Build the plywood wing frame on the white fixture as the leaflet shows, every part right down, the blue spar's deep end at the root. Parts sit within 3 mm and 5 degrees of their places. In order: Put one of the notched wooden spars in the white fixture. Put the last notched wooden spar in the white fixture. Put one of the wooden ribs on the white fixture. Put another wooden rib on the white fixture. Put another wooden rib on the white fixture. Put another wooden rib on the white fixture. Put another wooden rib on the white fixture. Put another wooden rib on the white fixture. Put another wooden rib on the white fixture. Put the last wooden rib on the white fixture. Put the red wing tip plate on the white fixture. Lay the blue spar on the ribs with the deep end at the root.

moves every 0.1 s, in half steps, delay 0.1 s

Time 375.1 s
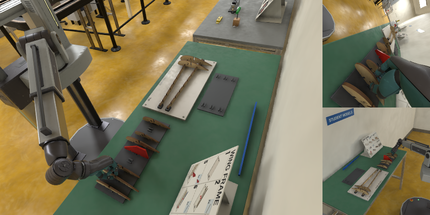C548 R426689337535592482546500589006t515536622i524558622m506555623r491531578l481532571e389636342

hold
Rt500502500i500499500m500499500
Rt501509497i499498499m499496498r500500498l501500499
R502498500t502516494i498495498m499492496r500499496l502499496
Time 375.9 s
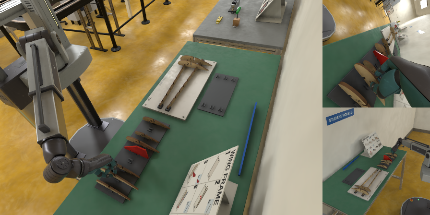C548 R426684337535592482545500589001t515538621i524554621m506554622r491530575l483531566e389632342

R512414522r500499496l501499496
R526422544r500499496l500499496
R540446572
R550474590r500499496l500500498
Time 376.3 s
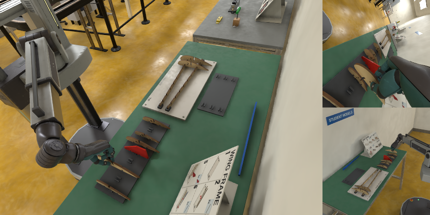C548 R429666343535592482545501589001t515538621i523554621m507554622r492529570l483530561e391618347

R552494596r500499496l501501498
R554504596
R552508596r500500496l500501498
R552510596
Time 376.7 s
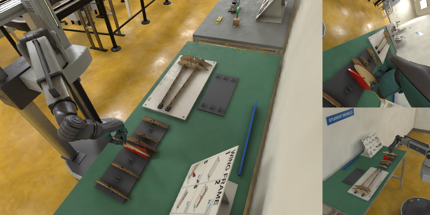C548 R440665364535592481545501589001t515538621i523554621m507554622r492528567l484531558e399615366

R552510598
R552508596500498500500r500500497
R552508596
R552508596
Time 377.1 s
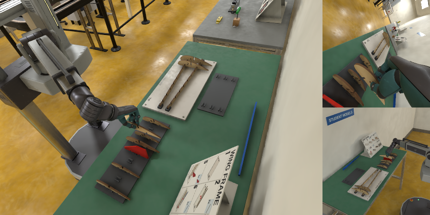C548 R450667383535592481545501589001t515538621i523554621m507554622r492528565l483531556e407616385

R552508596
R552508594
R552508594
R554508596
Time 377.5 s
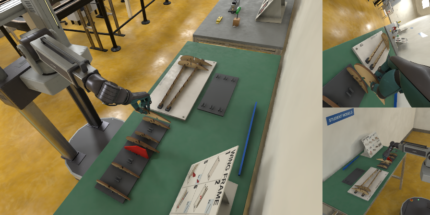C548 R461668404534592481544502590001t515538621i523554621m507554622r492528564l483531556e416617403

R554508596
R554508596
R552508596
R552508596
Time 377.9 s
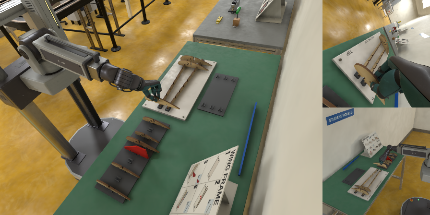C548 R472670425534592481544502590001t515538621i523554621m507554622r492528564l483531556e424619420

R554508596
R554508594
R552508594502500500500
R552508594
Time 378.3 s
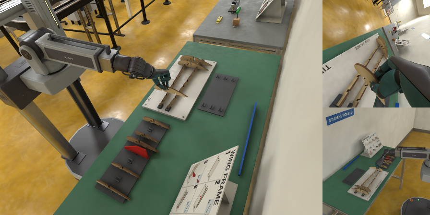C548 R485672448534592481545502589001t515538621i523554621m507554622r492528564l483531556e434620437

R554508596
R554508596
R552508594
R554508596
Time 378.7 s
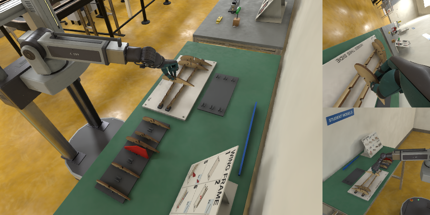C548 R496674470533592481545502589001t515538621i523554621m507554622r492528564l483531556e444621454

R554508594502498498500
R554508594
R552510594
R550512590502500500500
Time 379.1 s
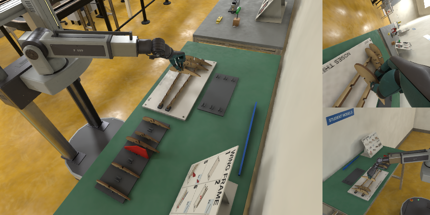C548 R506675488534592481544502590001t515538621i523554621m507554622r492528564l483531556e455623471

R540514568
R528514544
R514508520
hold
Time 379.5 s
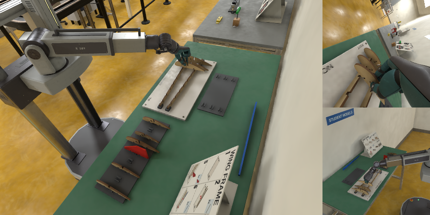C548 R514679504533593482544502590001t515538621i523554621m507554622r492528564l483531556e463626483

R500500498
hold
R502500498
hold
R502500496
R500498494
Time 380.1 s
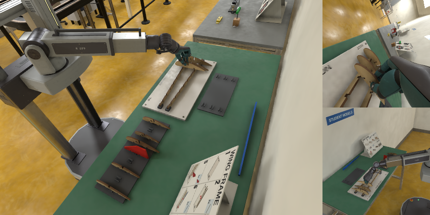C548 R514679504534592482544501590001t515538621i523554621m507554622r492528564l483531556e464626484

hold
hold
hold
R500510498502502498500
R500518498
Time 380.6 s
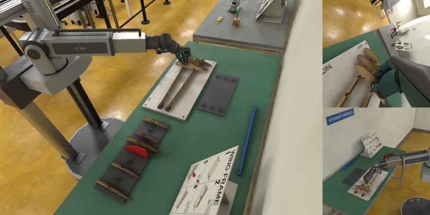C548 R514679504534592482544501590001t515538621i523554621m507554622r492528564l483531556e464626484

R500520498i499493498m499493497
R500516498
R500512498
R500512498
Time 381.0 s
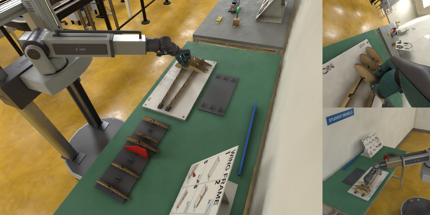C548 R514682504534592482545500589001t515538621i524554621m507554622r492528564l483531556e463630484

R500512498
R500512498
R500514498
R502516498
